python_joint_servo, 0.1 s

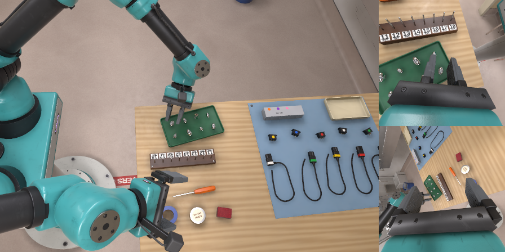R joints -6 3 131 -68 7 -89, 554 -254 304, 70 21 -69, -25 -82 -51, 94. L joints -8 45 94 33 58 60, 581 64 70, -25 -70 -67, -94 33 1, 27. Camera 530 -365 891, 11 43 -89, 99 -7 9
right.servo_j([-0.103, 0.044, 2.289, -1.187, 0.118, -1.559])
right.gripper.move(0.094)
left.servo_j([-0.140, 0.777, 1.637, 0.572, 1.020, 1.052])
left.gripper.move(0.027)

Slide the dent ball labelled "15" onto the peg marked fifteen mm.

left.servo_j([-0.122, 0.786, 1.627, 0.599, 1.046, 1.006])
